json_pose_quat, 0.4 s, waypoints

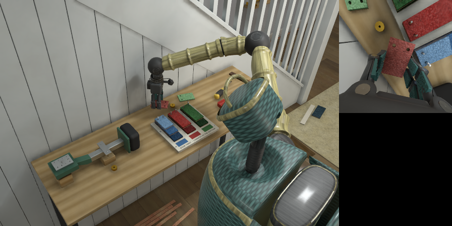R 769 -281 88, 1 0 -100, -59 81 0, 55. Camera -238 686 1289, 51 -53 -68, -72 -69 1
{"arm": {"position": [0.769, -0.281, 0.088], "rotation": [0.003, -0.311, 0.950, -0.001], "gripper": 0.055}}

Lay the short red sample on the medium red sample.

{"arm": {"position": [0.722, -0.290, 0.088], "rotation": [-0.001, -0.646, 0.763, 0.002], "gripper": 0.045}}
